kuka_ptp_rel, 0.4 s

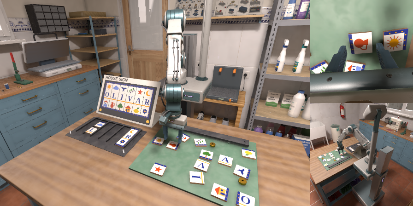R joints -19 47 2 96 -2 37 21, 570 189 55, 0 0 -100, 3 -100 0, 57. Torso joints 603. Base. Camera 1148 423 531, -79 -44 -43, -47 88 -3

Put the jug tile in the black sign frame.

PTP_REL {A1 -0.05, A2 0.37, A3 0.01, A4 -0.11, A5 -0.25, A6 -0.23, A7 -0.29}
